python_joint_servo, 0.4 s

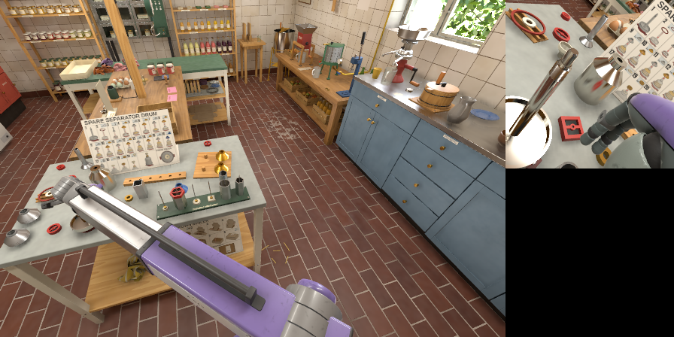R joints -25 89 273 -24 -59 41, 845 318 126, 0 0 -100, 99 -16 0, 45, tips 15 18 122, 24 77 123, 6 78 123, -8 31 79, -18 32 71. Torso joints 686. Base. Camera 25 124 833, 61 -43 -67, -57 -82 0
arm.servo_j([-0.439, 1.546, 0.273, -0.410, -1.028, 0.723])
arm.gripper.move(0.045)
arm.move_thumb(0.015, 0.018, 0.122)
arm.move_index(0.024, 0.077, 0.123)
arm.move_middle(0.006, 0.078, 0.123)
arm.move_ring(-0.008, 0.031, 0.079)
arm.move_little(-0.018, 0.032, 0.071)
torso.move(0.686)
base.move(0.000, 0.000, 0.000)

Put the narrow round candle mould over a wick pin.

arm.servo_j([-0.436, 1.485, 0.275, -0.424, -0.971, 0.749])
arm.move_ring(-0.008, 0.032, 0.077)
arm.move_little(-0.018, 0.033, 0.071)
